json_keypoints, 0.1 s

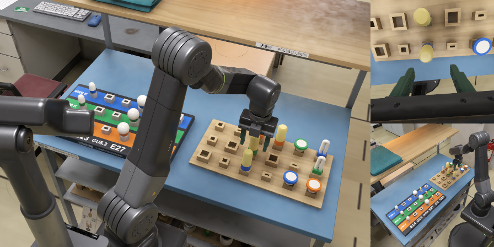R 482 -236 1031, 0 1 -100, -3 -100 -1, 64. Base. Camera -411 -335 1997, 66 25 -71, 36 -93 1
{"arm": {"points": [481.7, -236.6, 1151.3, 482.8, -193.4, 1031.7, 480.2, -277.9, 1031.0]}, "base": [0.0, 0.0, 0.000]}

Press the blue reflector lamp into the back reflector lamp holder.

{"arm": {"points": [483.4, -293.0, 1132.3, 485.2, -250.7, 1012.3, 481.9, -335.2, 1012.3]}, "base": [0.0, -0.1, 0.000]}
